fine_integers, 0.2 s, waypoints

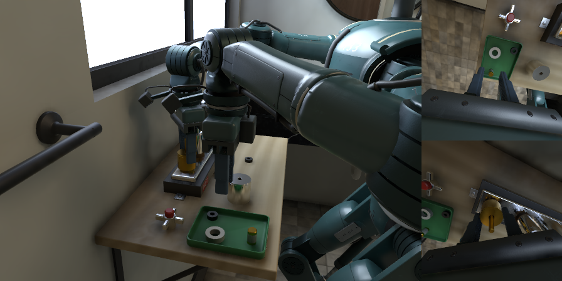R 443 143 87, -1 -1 -100, 59 -81 0, 41. L 320 314 130, -1 0 -100, 1 -100 0, 30. Base. Camera 229 762 392, 23 -89 -38, -97 -26 1
44295,14265,8656,29834,9683,-224,4052,31979,31378,13002,-31410,-99,88,3037,0,0,0

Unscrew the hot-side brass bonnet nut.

44662,14326,8551,30017,9642,-166,3070,32081,31381,12902,-31413,-99,108,3037,-16,6,2
